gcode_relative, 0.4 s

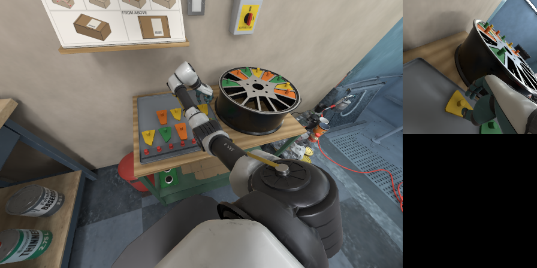R 550 -481 864, 0 0 -100, -34 -94 0, 26, tips 15 26 124, 24 67 125, 7 68 125, -10 40 66, -22 39 59. Base. Head -40 49. Camera 95 -54 1371, 44 -42 -80, -63 -77 5

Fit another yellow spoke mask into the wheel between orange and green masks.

G91 G1 X1.2 Y-1.4 Z-8.2 A0.1 B0.0 C-0.1 S20.0
M100 (thumb) 0.0 4.9 0.0
M100 (index) -0.1 -5.5 0.0
M100 (middle) 0.0 -5.5 0.0
